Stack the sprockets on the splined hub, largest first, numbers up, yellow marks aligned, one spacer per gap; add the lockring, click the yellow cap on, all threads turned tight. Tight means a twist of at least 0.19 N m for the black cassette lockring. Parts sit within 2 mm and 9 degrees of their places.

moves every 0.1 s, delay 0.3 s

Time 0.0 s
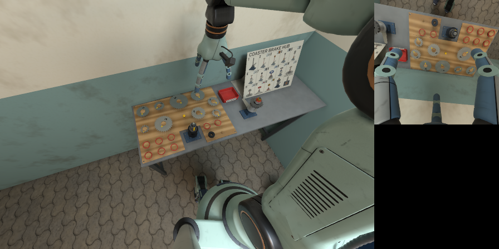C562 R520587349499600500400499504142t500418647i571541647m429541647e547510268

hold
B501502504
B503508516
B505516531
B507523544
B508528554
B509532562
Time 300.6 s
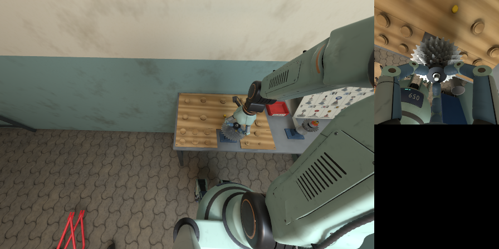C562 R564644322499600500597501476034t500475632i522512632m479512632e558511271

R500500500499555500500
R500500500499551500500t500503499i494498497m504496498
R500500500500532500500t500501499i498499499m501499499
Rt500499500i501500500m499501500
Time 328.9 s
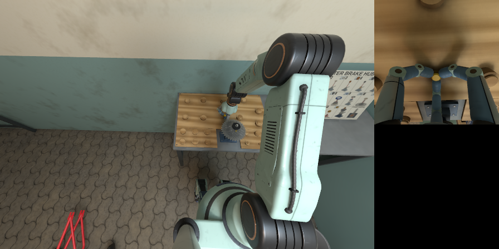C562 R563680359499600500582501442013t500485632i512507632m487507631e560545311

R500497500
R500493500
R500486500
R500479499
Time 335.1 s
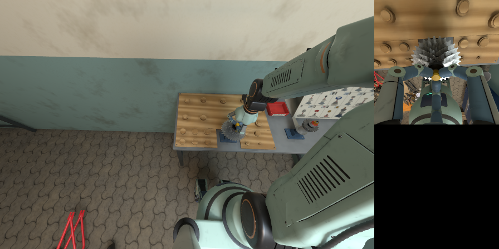C562 R564642322499600500582501442015t500483632i513506632m486507632e558510269

Rt500497501i504503501m497502501
R500496500t500491501i509506500m492505501
R500491499
R500485499i506504500
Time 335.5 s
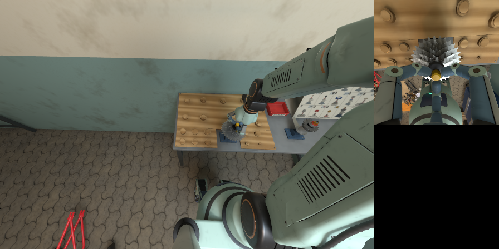C562 R564642322499600500582501442023t500480632i517509632m483509632e558511269

R500480500m497502500
R500472500
R500464499
R500460496
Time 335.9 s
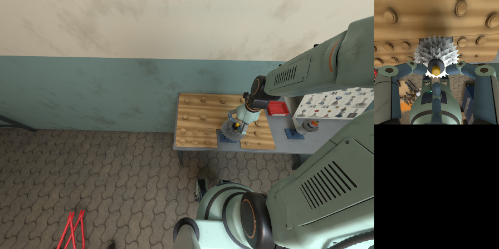C562 R564637322499600500582501442040t500471633i524514632m476514633e557509266

R499461493
R499469489
R499480486
R499489487
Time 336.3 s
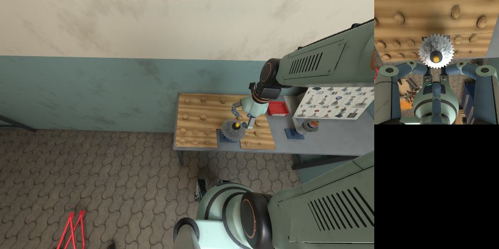C562 R564621321499600501582501442042t500471633i525514632m475514633e556506254

R499495489
R500499493
hold
hold
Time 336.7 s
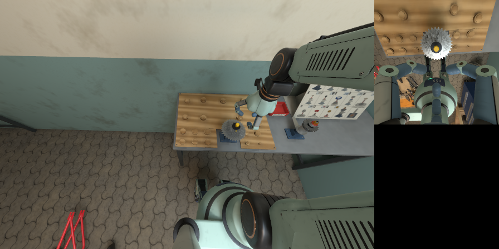C562 R563614316499600500582501442042t500471633i525514632m475514633e554504243

hold
hold
hold
hold
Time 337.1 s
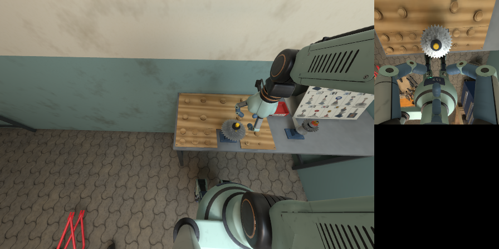C562 R563613314499600500582501442042t500471633i525514632m475514633e554503242

hold
hold
hold
hold
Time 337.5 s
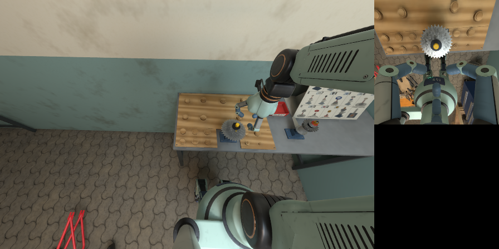C562 R563613314499600500582501442042t500471633i525514632m475514633e554503242

hold
hold
hold
hold
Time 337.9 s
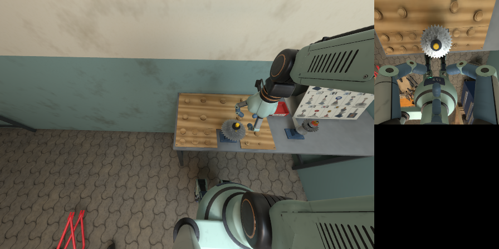C562 R563613314499600500582501442042t500471633i525514632m475514633e554503242

done
